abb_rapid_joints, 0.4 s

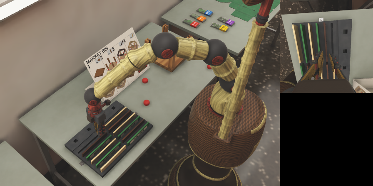R joints -39 34 29 72 0 45 -40, 556 418 930, 0 -1 -100, 98 -18 0, 24. Torso joints 290. Base. Camera -118 1140 2306, 34 -57 -75, -86 -50 0
MoveAbsJ [-38.6,33.5,29.4,71.6,-0.5,45.4,-40.5], vmax, fine, tool0;
g_MoveTo 23.9;
Set_torso [289.9];
Set_base [0.0,0.0,0.0];

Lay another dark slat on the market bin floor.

MoveAbsJ [-38.7,35.3,30.2,70.9,0.1,42.9,-41.8], vmax, fine, tool0;
Set_base [0.1,0.0,0.0];
